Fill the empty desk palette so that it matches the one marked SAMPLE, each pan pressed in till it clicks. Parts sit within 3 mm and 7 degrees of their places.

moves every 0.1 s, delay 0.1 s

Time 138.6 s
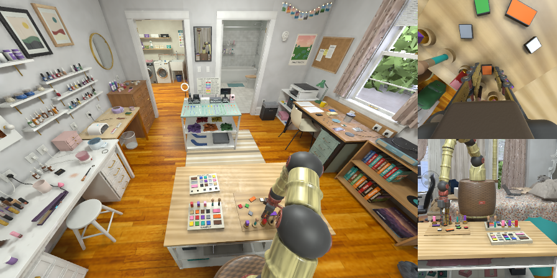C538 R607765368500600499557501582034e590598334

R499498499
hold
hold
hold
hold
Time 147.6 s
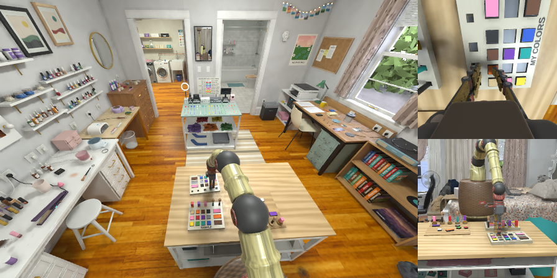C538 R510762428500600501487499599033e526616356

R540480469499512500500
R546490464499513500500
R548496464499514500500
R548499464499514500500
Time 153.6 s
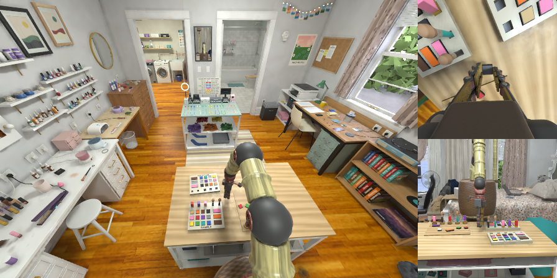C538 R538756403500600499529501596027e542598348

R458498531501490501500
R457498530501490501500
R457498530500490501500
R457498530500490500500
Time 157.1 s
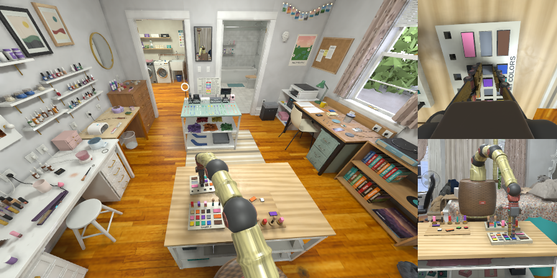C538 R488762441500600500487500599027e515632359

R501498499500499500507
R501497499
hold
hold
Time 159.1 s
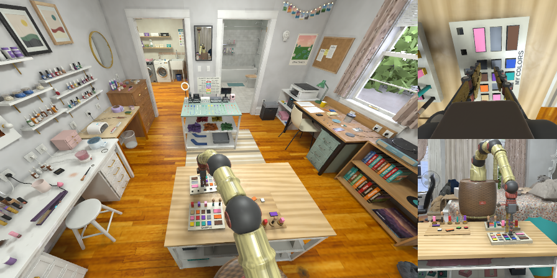C538 R495757431500600500490500599034e518621354

R553491470500510500500
R553498472499510500500
R552499473499510500500
R552499472499509500500
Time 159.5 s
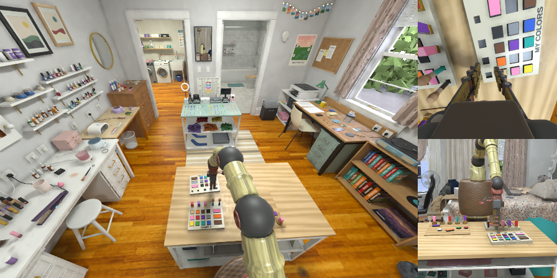C538 R512754422500600501502499600034e527607353

R552498471499509500500
R552498470499509499500
R552498471500510499500
R552498471500510499500
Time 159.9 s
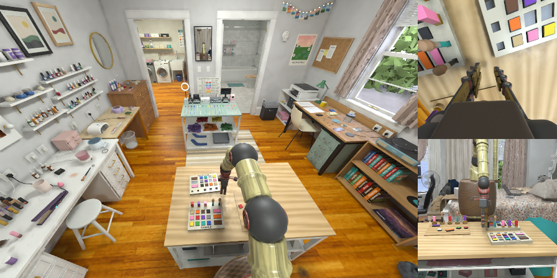C538 R533754411499600500515500599034e539600349

R552498471500510500500
R552498471499509500500
R552499471499509499500
R551499472499509499500
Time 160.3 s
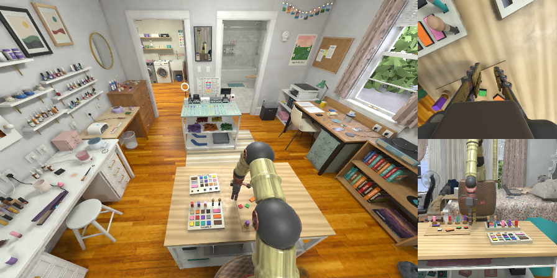C538 R557754398499600500530500595034e552595346

R550500471500510499500
R544500475500510499500
R535502479500509499500
R520504488
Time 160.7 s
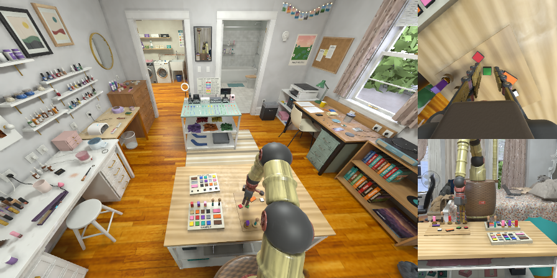C538 R574755389499600500541500591034e565593342

R508505495
R500503499499500499500
hold
hold
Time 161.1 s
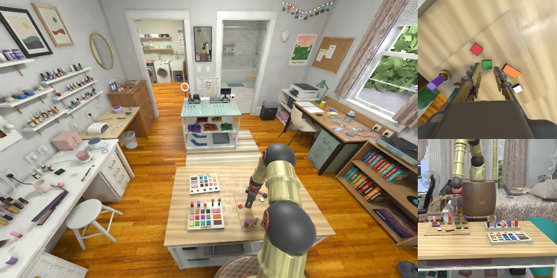C538 R580757386500600500545500589034e569594341

hold
hold
hold
R498499499
hold
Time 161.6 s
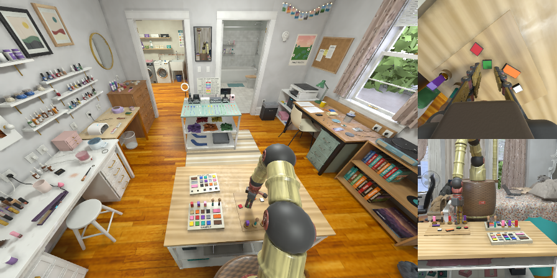C538 R580757386500600500545500589034e569594341

R498498499
hold
hold
hold
R499508499
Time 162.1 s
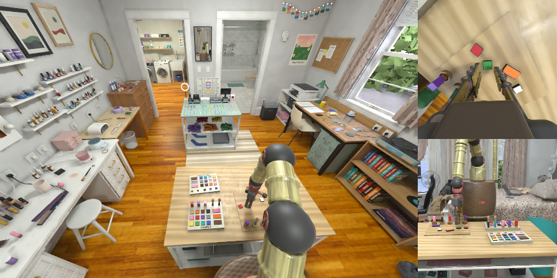C538 R579757386500600500545500589034e569594341

R499517499
R499520499
R499513500
R499506499
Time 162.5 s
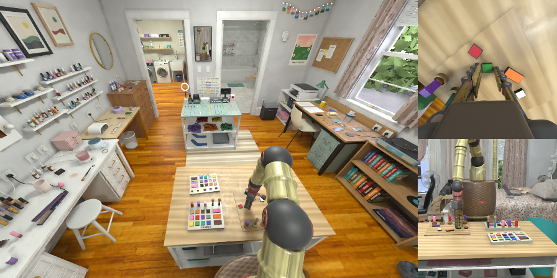C538 R579763386500600499545501589034e569599344

hold
hold
hold
R500499499500500500484
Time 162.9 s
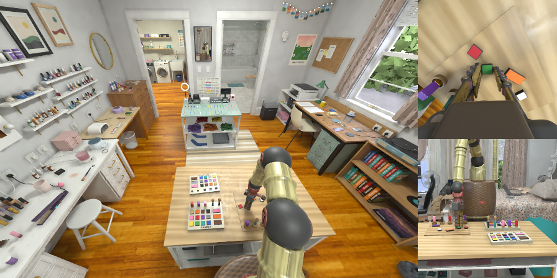C538 R579765386500600500545500589034e569600344

Re501499508
hold
R499498498
hold
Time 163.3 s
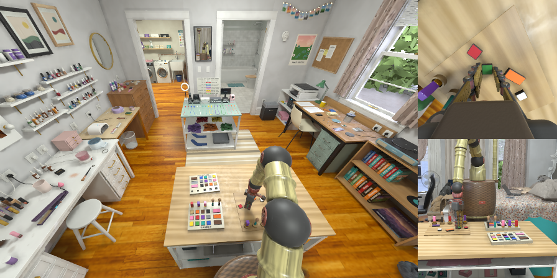C538 R579765386500600499545500589028e569600345

hold
hold
hold
R499496500
R499488500
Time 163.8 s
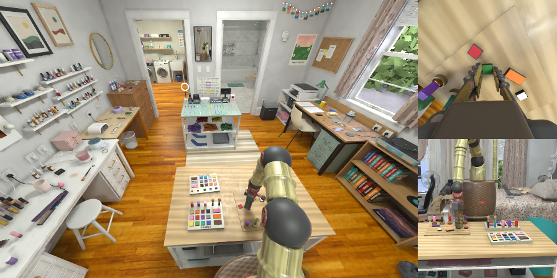C538 R579765386500600499545500589027e569600345

R496479503501499500500
R484477513501496500500
R471481524500493500500
R462489534499491500500
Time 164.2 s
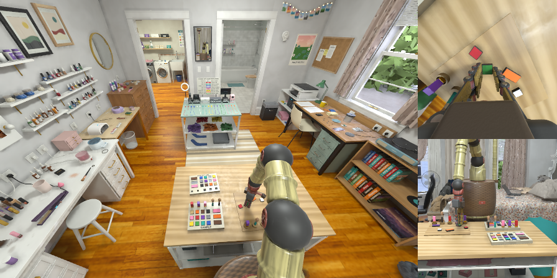C538 R577759388500600501543499590027e567596344

R459496537499491500500
R458498538500491500500
R459498536501490501500
R459497536501490501500
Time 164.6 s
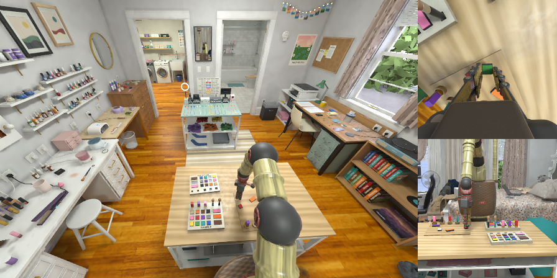C538 R563757401501600499533501594027e556598348

R459498536501491501500
R458498537501491500500
R458499537501491500500
R458499537501490501500
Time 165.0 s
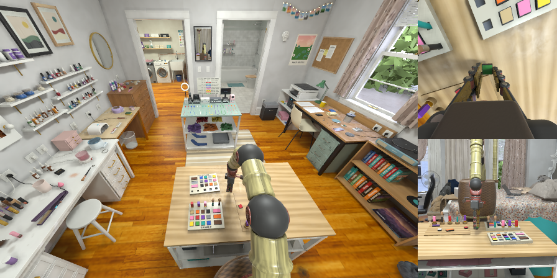C538 R544756418501600499519501598027e545605353

R458499538501490501500
R459498538501491501500
R459498537501491500500
R459499537501491501500
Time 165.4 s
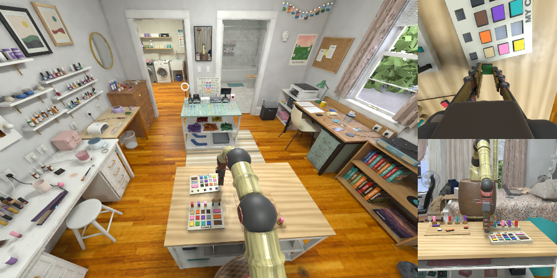C538 R529756432501600499507501600027e536615358

R460500536501490501500
R465502532501491501500
R471504525501491500500
R483507514
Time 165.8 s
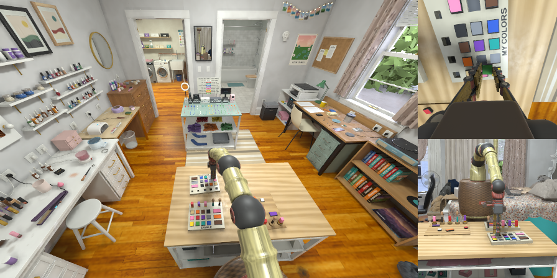C538 R513757447500600499493501600027e528631361

R494507505
hold
R503500498501500501500
R502498498
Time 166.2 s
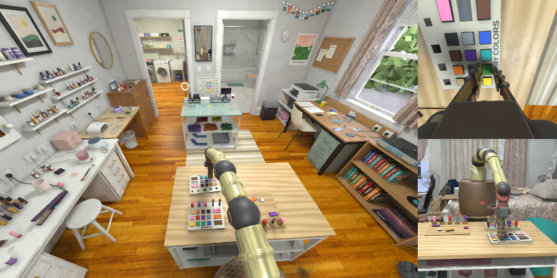C538 R507760452501600499487501599027e526639362

hold
hold
hold
hold
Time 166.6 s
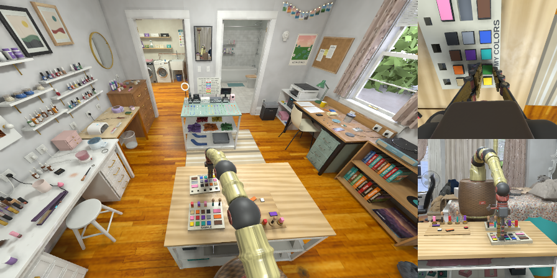C538 R507760452500600500487500599027e526639362

hold
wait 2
R502497498
hold
hold
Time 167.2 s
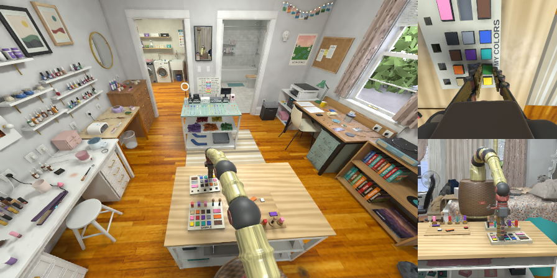C538 R507760452500600500487500599027e526639362

R501498498
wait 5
R502500498
R502502498500499500500
R502504498
R501505499
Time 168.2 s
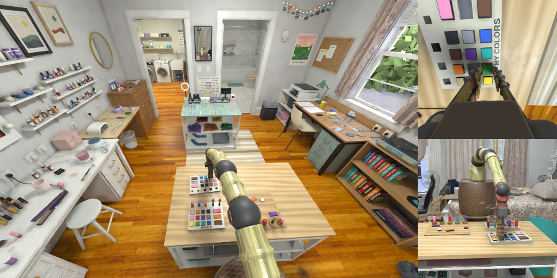C538 R507761452500600500487500599027e526639362

R501504499
R501503498
R501502498
hold
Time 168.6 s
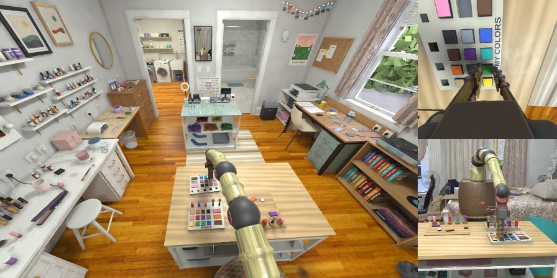C538 R507763453500600500486500599027e526641362

hold
R501502498500500500510
R501502498500500500507
hold
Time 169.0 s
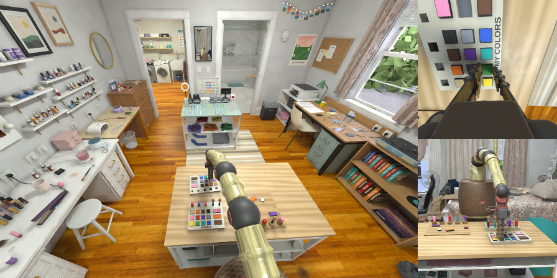C538 R507763453500600500486500599027e526642363

hold
hold
hold
R501498496
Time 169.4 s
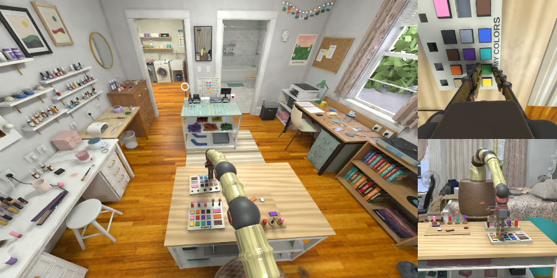C538 R507763453500600500486500599033e526642363

R501491497
R500488492
R500490484
R500501480
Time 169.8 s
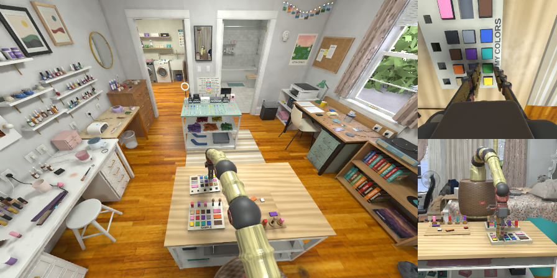C538 R507760451500600500486500599034e526638361

R501513487
R501517495
hold
hold
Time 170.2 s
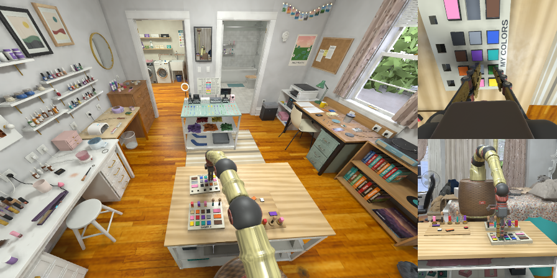C538 R507762450500600502486498599034e525635363

hold
hold
R503497490497500500528
R507483487497501500500
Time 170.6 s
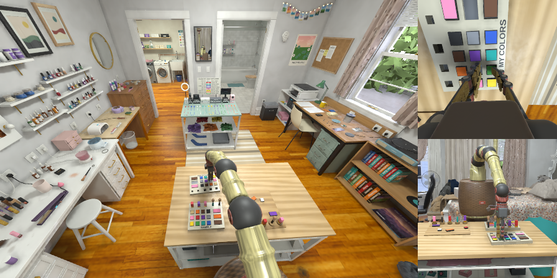C538 R507762450500600503486497599035e525635362

R522476482498508500500
R537474479499514500500
R548485472499518500500
R550493472499518500500
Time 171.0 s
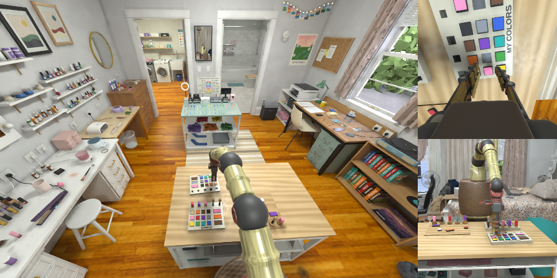C538 R517755441500600501499499600048e530622359

R550498473499519500500
R549498474499519499500
R548498473499518499500
R548498471499518499500
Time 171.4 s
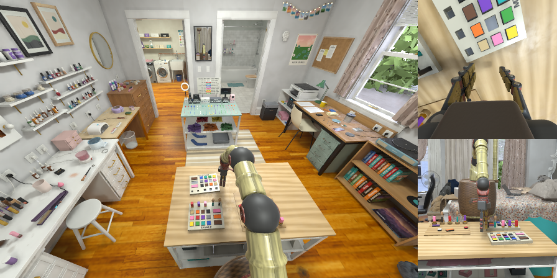C538 R537754431500600500525500597063e540612356

R549498471499518500500
R549497472500518500500
R548498472500518500500
R547498472500518499500
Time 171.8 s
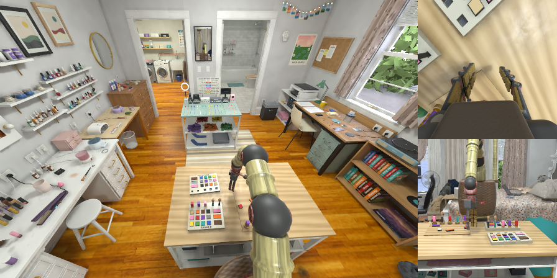C538 R556754420499600501549500587063e552605353

R547498472499518499500
R548498472499518499500
R548499472499519499500
R546500471500519499500
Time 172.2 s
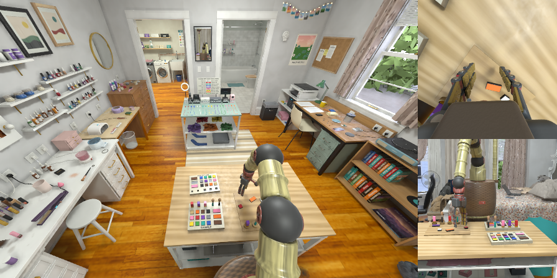C538 R574754411500600500567500574063e564601349

R541500476500518499500
R534502479499517500500
R520503488500511500500
R508505494500504499500
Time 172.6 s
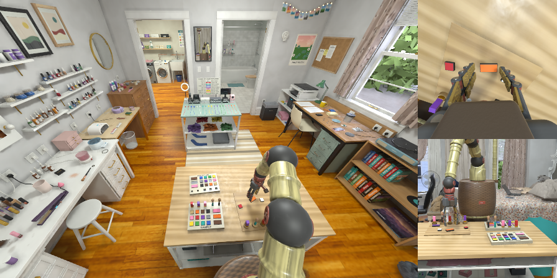C538 R592756401499600500586501552063e574599345

hold
hold
hold
hold
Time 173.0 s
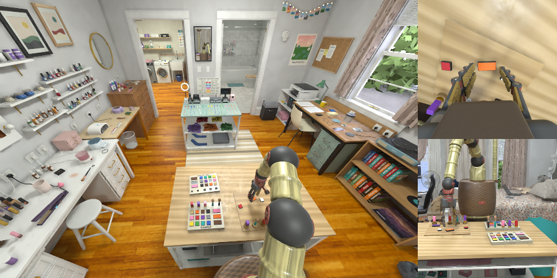C538 R593757400500600500586500551063e576600345

hold
hold
R498499499
R498499500
hold
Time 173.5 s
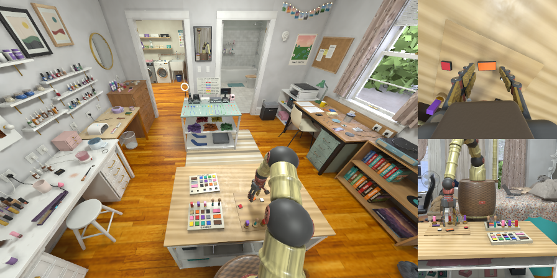C538 R592757400500600500586500551063e575600345

R499498499
hold
hold
R499507499
R499516499
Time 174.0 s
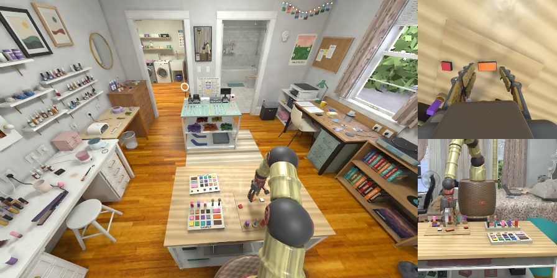C538 R592757400500600500586500551063e575601345

R499519498
R500513500
R500506498
R499501498
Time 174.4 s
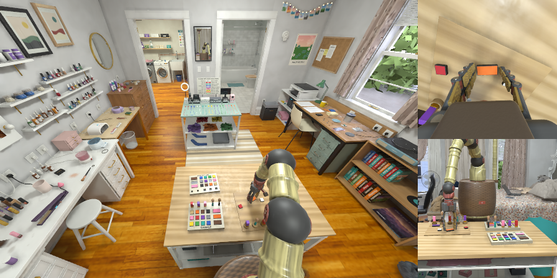C538 R592765400500600500586500551063e576606347

hold
R499498499
R500498499500500500483
hold
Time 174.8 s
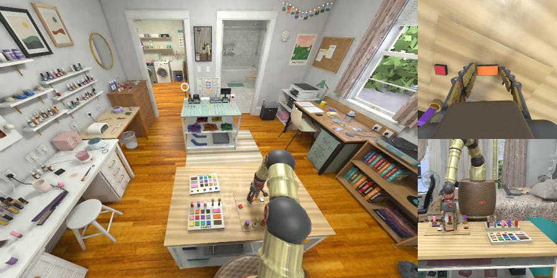C538 R592765400500600500586500551063e576607347

hold
R499498499
hold
hold
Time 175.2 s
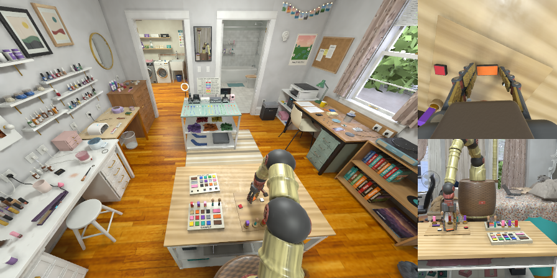C538 R592765400500600500586500551059e576607347

hold
hold
R499496499
R498488500
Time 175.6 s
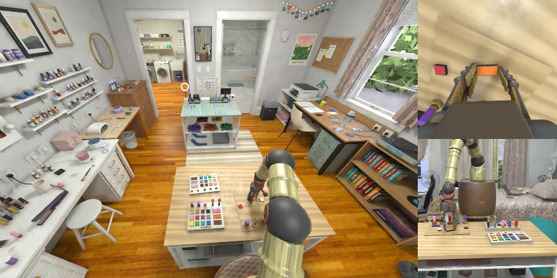C538 R592765400500600500586500551055e576607347

R495479501500501500500
R480476505500502500500
R463481510500504500500
R450489515500505500500
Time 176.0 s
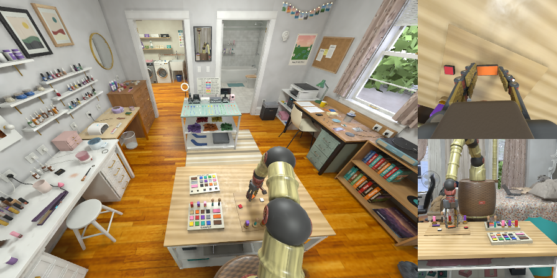C538 R587758402500600500587500549055e573602346

R445495517500505500500
R443498517500505500500
R444498517500505500500
R444498516500505501500
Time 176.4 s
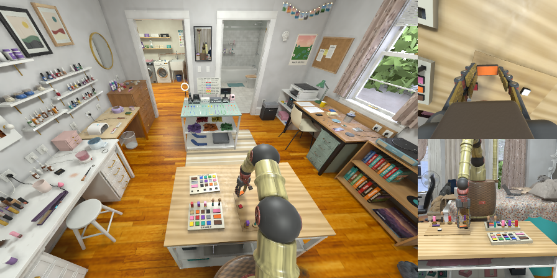C538 R565756409501600500590499543055e560601349

R444498516501505501500
R443498517501505501500
R443499516500505500500
R443498517500505500500
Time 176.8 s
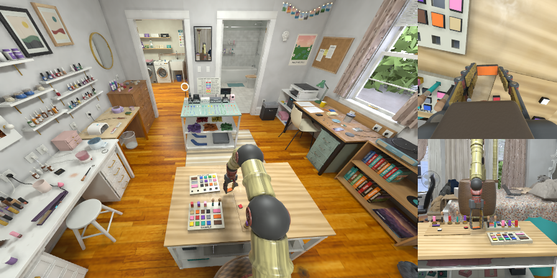C538 R543756416501600500593500536055e546603351

R443498517501505501500
R444498517501505501500
R444498517500505501500
R444499517500505501500
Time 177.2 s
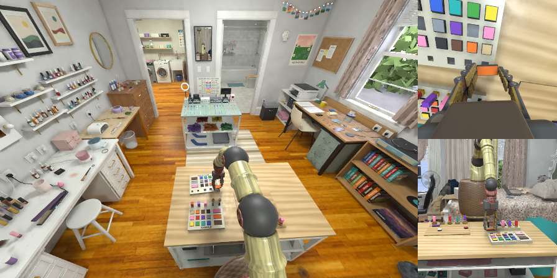C538 R520756423501600500596499529055e533608353

R444499518501505501500
R445499517501505500500
R445498517501505500500
R445498517501505501500
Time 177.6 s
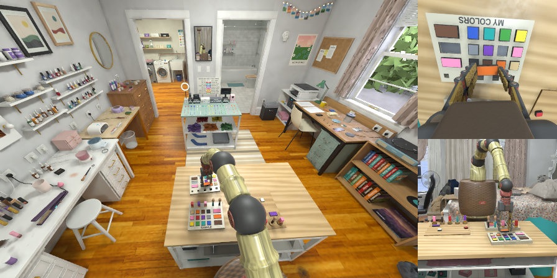C538 R500756429501600499597499523055e520616354

R446499517501505501500
R453502515501505501500
R463505511501505501500e481538504
R480507506e490530505
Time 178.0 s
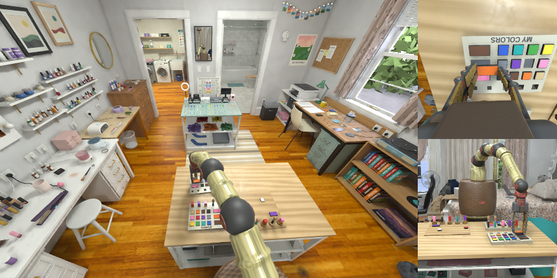C538 R476757437501600499599499515055e509628355

R493506502e495522504
R501503499
hold
hold
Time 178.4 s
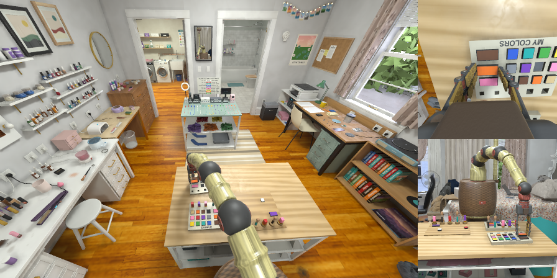C538 R472760438500600500599500513055e507633355

hold
hold
hold
R503498499
R504498499
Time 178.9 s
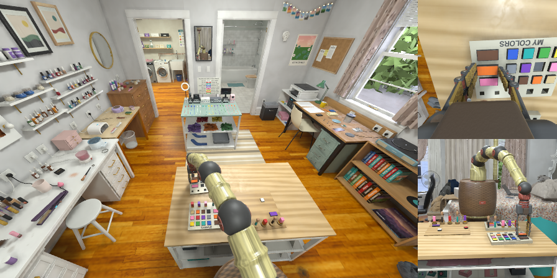C538 R472760438500600500599500513055e507633356

hold
hold
hold
hold
hold
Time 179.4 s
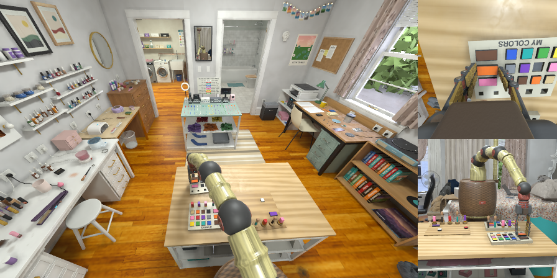C538 R473760438500600500599500513055e507633356

hold
R501498498
R501499497
R501500496
R501501497
R501503498
